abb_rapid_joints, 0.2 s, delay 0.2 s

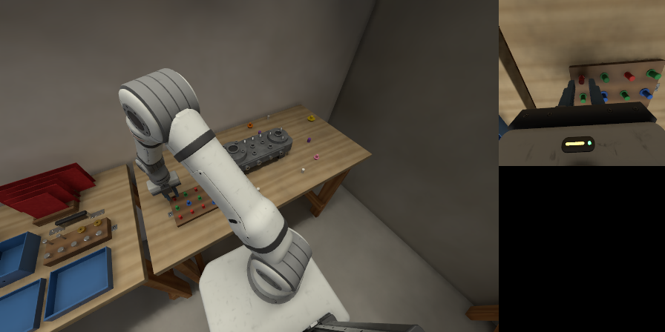R joints -29 37 109 0 34 24, 503 241 53, -1 0 -100, 8 -100 0, 26. Torso joints 557. Base. Head -26 49. Camera -7 116 725, 59 -28 -76, -44 -90 0
MoveAbsJ [-28.5,37.0,109.4,0.2,34.4,23.9], vmax, fine, tool0;
g_MoveTo 26.1;
Set_torso [557.2];
Set_base [0.0,0.0,0.0];
Set_head [-25.9,49.4];

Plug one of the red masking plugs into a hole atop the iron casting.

MoveAbsJ [-28.5,39.5,109.1,0.3,32.0,23.7], vmax, fine, tool0;
